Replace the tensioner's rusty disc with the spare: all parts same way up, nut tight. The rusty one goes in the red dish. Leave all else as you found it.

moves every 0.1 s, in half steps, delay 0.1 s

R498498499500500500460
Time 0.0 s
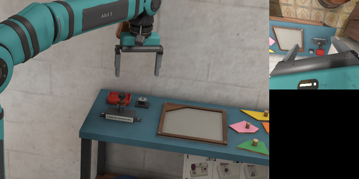C526 R512642559500600500402500482110

R497498500500504500460
R497498503500510500460
R493498512501532498460
R489502525501560498476
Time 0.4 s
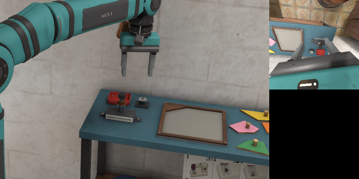C526 R512642560500600500401500486059

R482516540501592498500
R481536551500612500500
R477558556502624501500
R478576557502628501500
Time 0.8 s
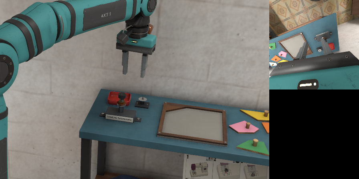C526 R509646567500600500407500538046

R475578558502628501500
R475564558500628500500
R477544556500626500500
R479524553501618498500
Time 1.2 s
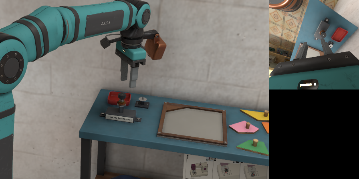C526 R506659577500600500458500591046

R481508544501602498500
R487500531501572498500
R492496516500542500500
R495496506500518500500
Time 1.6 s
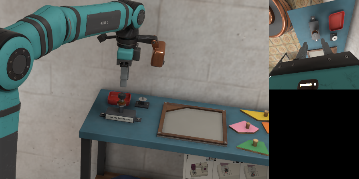C526 R503661585500600500514500599046

hold
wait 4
R500496497
R498494496
hold
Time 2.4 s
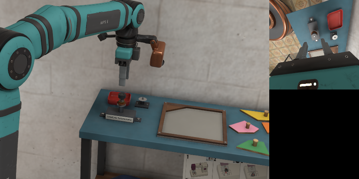C526 R503661585500600500518500598046

hold
hold
R497498497500506500500
R497502497500514500500
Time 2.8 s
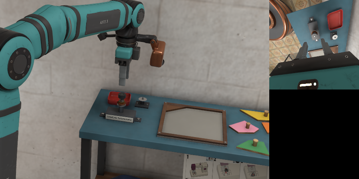C526 R503661585500600500518500598046

R496508499500538500500
R494514501500564500500
R493522502500594500500
R494528501500612500500
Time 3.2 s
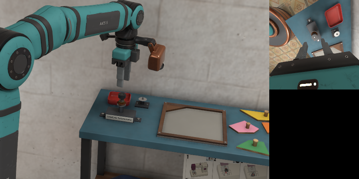C526 R502663585500600500542500591046

R496532499500622500500
R498532499500626500500
R498530499500628500500
R498530499500626500500
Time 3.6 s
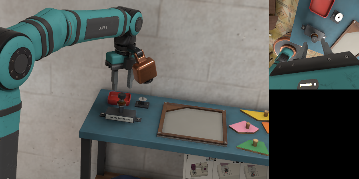C526 R502668586500600500591500541046

R498528499500614500500
R498524499500598500500
R500514497500568500500
R500508497500542500500
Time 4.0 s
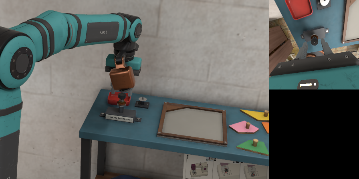C526 R502673586500600500597500477046

hold
hold
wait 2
R498500499501500498492
R498502499501500498484
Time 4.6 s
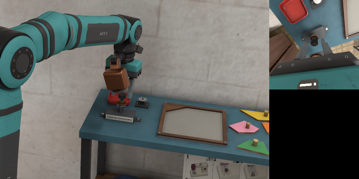C526 R502674586500600500594500465046

R498506499
R500504497
R500502497
hold
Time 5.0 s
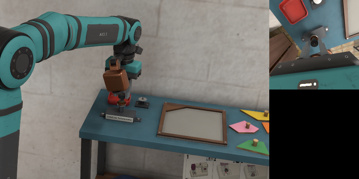C526 R502675586501600500594499465030

R497498497502500501470
hold
R497498497
hold
R497498497500494500500
R497498497500468500500
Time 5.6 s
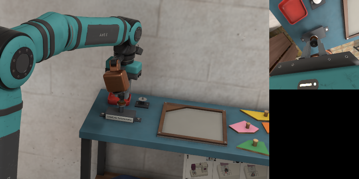C526 R502675586501600500594499465023

R497498497500434500500
R497498497500398500500
R497498497499374502500
R497498497499362502500
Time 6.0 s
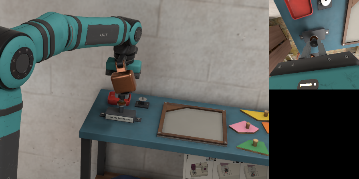C526 R502675586501600500600499495023

R497498497500358500500
R497498497500358500500
R497498497498358499500
R497498497498356499500
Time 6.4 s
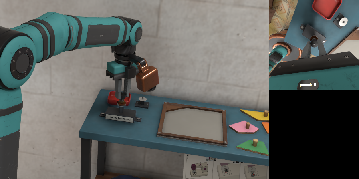C526 R502675586500600501579499561023

R497498497498356499500
R495498496498356499500
R495498496498358499500
R495498496498358499500
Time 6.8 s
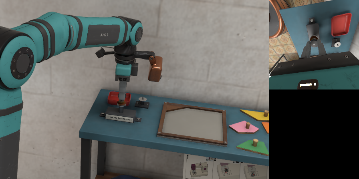C526 R502675586500600501507499600023

R495498496498358499500
R495498496500358497500
R495498496500356497500
R497498495500356497500
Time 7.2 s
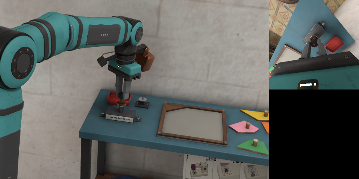C526 R502675586499600500431499573023

R497498495500356497500
R497498495500358497500
R497498495500358497500
R497498495501358498500
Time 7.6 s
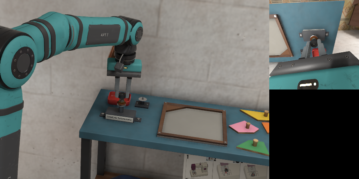C526 R502675586499600500401499487023

R498498496501358498500
R498498496501358498500
R498498496501356498500
R498498496501356498500
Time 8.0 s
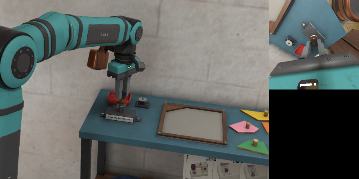C526 R502675586499600499443499418023

R498498496503356500500
R498498496503358500500
R498498496503362500500
R498498496503376500500
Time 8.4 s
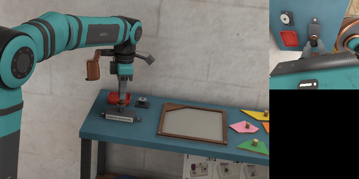C526 R502675586500600499523499403023

R497498497502398501500
R497498497502436501500
R497498497502468501500
hold
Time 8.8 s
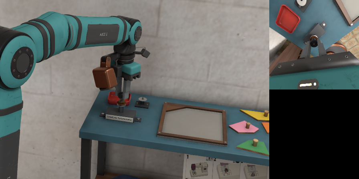C526 R502675586501600499576499435023

hold
hold
R498498499502532501511
R498498499502568501500
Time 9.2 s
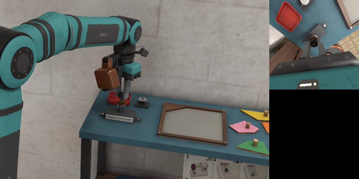C526 R502675586501600499579499439023

R500498497502606501500
R500496497502626501500
R498496496502636501500
R497496497500640500500
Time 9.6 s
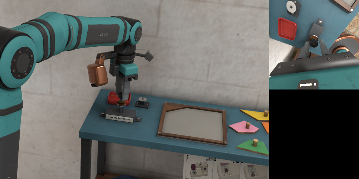C526 R502675586500600500540500408034

R498498499500640500500
R498498499500642500500
R498498499501642498500
R498496496501642498500
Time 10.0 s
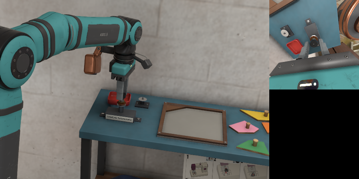C526 R502675586500600499459499409034

R498496499501640498500
R498498499503640500500
R498498499502640501500
R498498496502642501500
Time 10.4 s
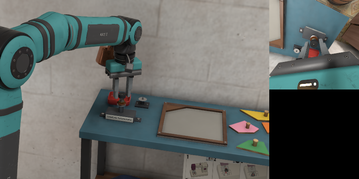C526 R502675586500600500405500469034

R498496496500642500500
R498496499500642500500
R498496499500640500500
R498498499500640500500
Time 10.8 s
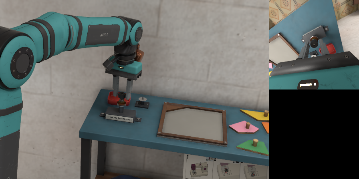C526 R502675586500600500413500550034

R500498497500640500500
R498498499498642499500
R498496499498642499500
R498496499498642499500
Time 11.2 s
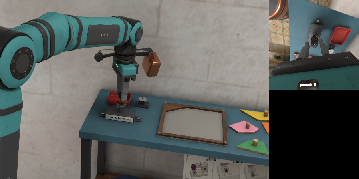C526 R502675586499600500479500598034

R497498497500640500500
R497498497500640500500
R497498497500640500500
R498496499500642500500
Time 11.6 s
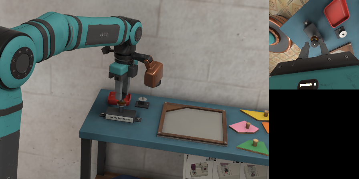C526 R502675586500600500558500581034

R500496497500642500500
R500496497500638500500
R500498497500622500500
R498498499500600500500
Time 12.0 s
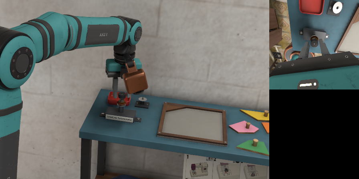C526 R502675586500600500599500512034

R498498499500564500500
hold
hold
R498496499500500500466
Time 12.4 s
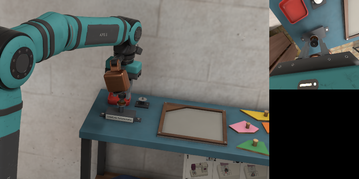C526 R502675586500600500594500467034

hold
hold
hold
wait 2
R498498499500468500500
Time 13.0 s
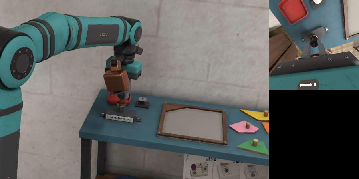C526 R502675586500600500594500466024

R498496499500432500500
R498496499500394500500
R497496497500374500500
R497496497500362500500
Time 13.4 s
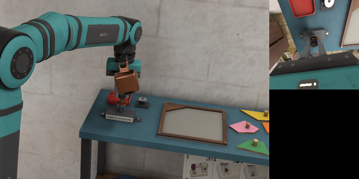C526 R502675586500600500600500505024

R497496497500358500500
R497496497500356500500
R497496497500358500500
R497496497500358500500
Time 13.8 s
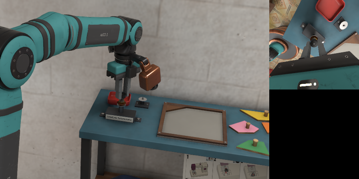C526 R502675586500600500564500577024

R497496497500358500500
R495496496500356500500
R495496496500356500500
R495494496500356500500
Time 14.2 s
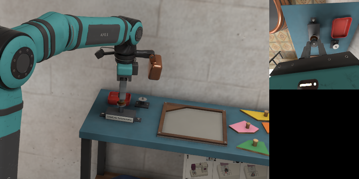C526 R502675586500600500486500599024

R495494496500358500500
R495494496500358500500
R495494496501358498500
R497494495501356498500
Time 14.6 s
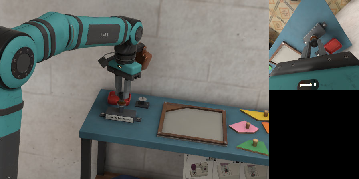C526 R502675586500600500418500557024

R497494495501356498500
R497494495501356498500
R497494495501358498500
R497494495501358498500
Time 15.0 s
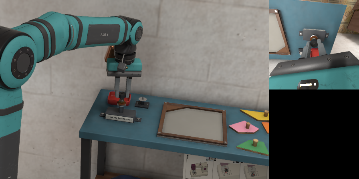C526 R502675586499600500403499476024

R498494496501358498500
R498494496501356498500
R498494496501356498500
R498492496501356498500
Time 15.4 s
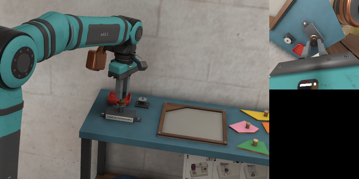C526 R502675586499600499443499418024

R498492496501358498500
R498492496503358500500
R498492496503360500500
R498492496503376500500
